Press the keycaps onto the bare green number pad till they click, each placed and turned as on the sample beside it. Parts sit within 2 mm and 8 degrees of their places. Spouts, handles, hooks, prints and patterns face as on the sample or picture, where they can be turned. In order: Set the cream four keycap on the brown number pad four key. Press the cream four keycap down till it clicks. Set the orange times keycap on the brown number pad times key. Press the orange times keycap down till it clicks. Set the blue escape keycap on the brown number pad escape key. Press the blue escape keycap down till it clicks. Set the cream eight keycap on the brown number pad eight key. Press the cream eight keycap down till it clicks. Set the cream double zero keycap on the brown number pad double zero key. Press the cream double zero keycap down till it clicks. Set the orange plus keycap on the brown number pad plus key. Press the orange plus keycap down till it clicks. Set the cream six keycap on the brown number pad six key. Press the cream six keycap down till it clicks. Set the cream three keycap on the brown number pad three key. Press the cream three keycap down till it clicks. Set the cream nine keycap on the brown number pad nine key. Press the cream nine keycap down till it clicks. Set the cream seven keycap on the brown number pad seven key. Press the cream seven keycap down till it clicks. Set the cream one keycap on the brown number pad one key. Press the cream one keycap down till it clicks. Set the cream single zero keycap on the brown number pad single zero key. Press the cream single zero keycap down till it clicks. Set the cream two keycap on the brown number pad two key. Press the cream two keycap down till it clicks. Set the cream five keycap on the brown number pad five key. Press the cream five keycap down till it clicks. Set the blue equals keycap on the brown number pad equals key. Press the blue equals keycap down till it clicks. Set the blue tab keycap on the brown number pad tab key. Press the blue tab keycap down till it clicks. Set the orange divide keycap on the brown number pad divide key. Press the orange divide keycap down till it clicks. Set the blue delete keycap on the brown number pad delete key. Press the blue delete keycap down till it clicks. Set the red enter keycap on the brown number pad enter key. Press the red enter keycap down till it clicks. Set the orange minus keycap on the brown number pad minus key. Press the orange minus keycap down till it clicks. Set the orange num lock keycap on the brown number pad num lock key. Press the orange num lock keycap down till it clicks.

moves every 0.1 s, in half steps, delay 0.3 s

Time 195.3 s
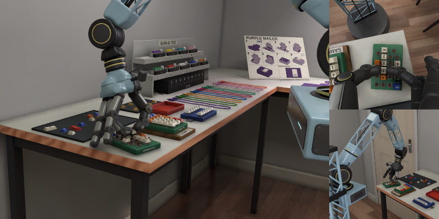C514 R478575491530593478432505427010t500481658i530610668m500515660r470612668e531422503

hold
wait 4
R500506498496500502500
R502510498494502504500
R504512498494502504500
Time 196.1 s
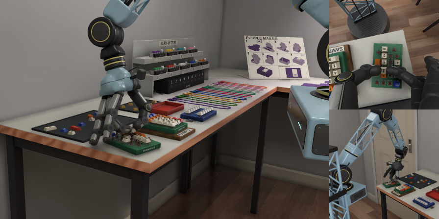C514 R477574491530593478432505427010t500481658i530610668m500515660r470612668e531422503

R502510498
hold
R500504500
R500502500
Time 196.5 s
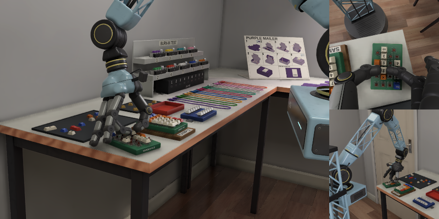C514 R478576491528593475431501428010t500481658i530610668m500515660r470612668e531422505

hold
hold
hold
hold
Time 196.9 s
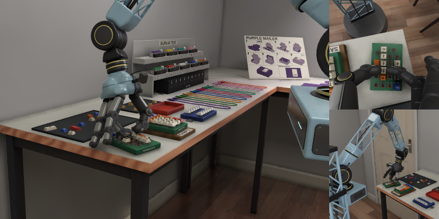C514 R478577491528593474431501428010t500481658i530610668m500515660r470612668e531423506

hold
R502500500
hold
hold
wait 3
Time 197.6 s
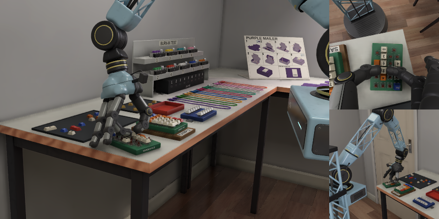C514 R478577491527593474431501428010t500481658i530610668m500515660r470612668e531423506

R502502500
hold
hold
hold
hold
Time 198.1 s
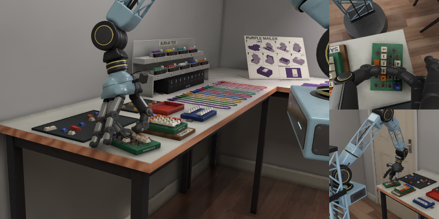C514 R478577491527593474431501428010t500481658i530610668m500515660r470612668e531423506

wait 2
R500498498
R500492498
R500488500
R498488502
R496490504
R496494504
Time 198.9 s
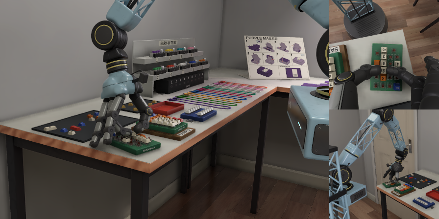C514 R478576491528593474431501428010t500481658i530610668m500515660r470612668e532422506

R498496502
hold
hold
R500500500
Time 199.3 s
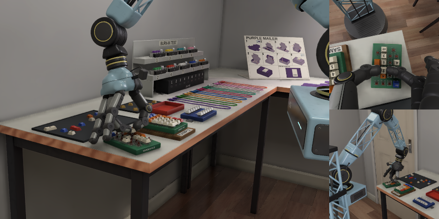C514 R477574491527593474431500428010t500481658i530610668m500515660r470612668e532422505

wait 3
R502506498
R502512498
R502514498
R500512500
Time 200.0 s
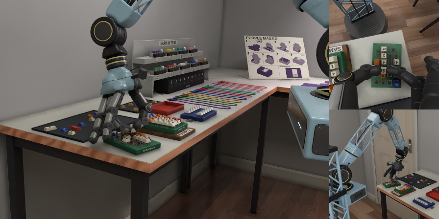C514 R477574491528593474431501428010t500481658i530610668m500515660r470612668e532422505

hold
R500504500
hold
hold
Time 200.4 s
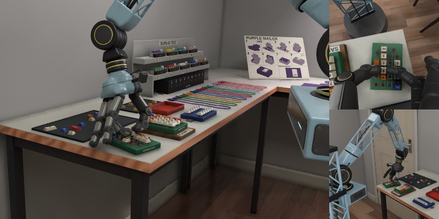C514 R477577491528593474431501428010t500481658i530610668m500515660r470612668e531423506

hold
hold
hold
R502502498
R504502498
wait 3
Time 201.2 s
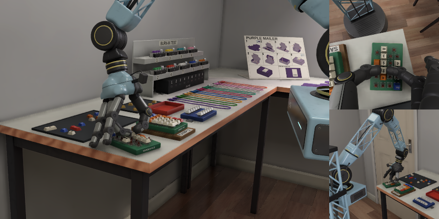C514 R478577491527593474431501428010t500481658i530610668m500515660r470612668e531423506

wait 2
Rt500501499m500499499r500503498
Rt500499500m500499500r500501500
Rm500501500
hold
Rt500498500m500502500
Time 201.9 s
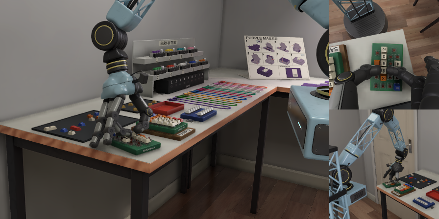C514 R478577491527593475431501428010t500481658i530610668m500515660r470612668e531423506

hold
R500498500
R500494500m500502501
R500490500t500499501
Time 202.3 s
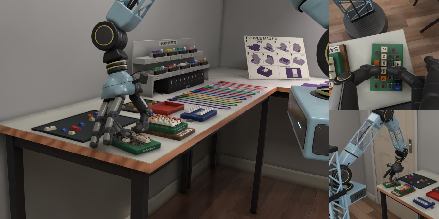C514 R478577491528593474431501428011t500481658i530610668m500516660r470612667e531423506

R500488500t500499501
R498490502
R496492504t500501500i500506496r500505496
R496496504i500510493r500509493
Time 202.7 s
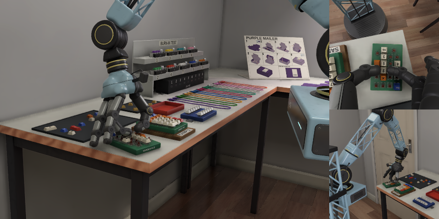C514 R478576491528593474431501428014t500480658i530610668m500517660r470612667e532422506

Ri500510492r500510492
Ri500508494r500507494
Ri500505496r500504496
Ri500503498
